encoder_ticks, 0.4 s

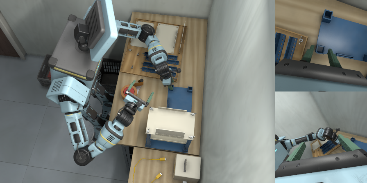R joints 51 54 -26 130 -69 39 -12, 403 -106 346, 24 97 -7, 92 -25 -31, 110. L joints 77 24 -70 94 -134 91 68, 547 109 67, 35 3 -94, 11 -99 1, 46. Torso joints 486. Base. Camera 587 -849 1778, -13 44 -89, 97 24 -2
2627,2658,1755,3522,1261,2494,1913,110,2923,2324,1252,3119,521,3082,2824,46,486,0,0,2048

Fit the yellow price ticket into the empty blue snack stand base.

2627,2658,1755,3522,1261,2494,1913,110,2899,2320,1238,3098,496,3050,2829,46,486,0,0,2048
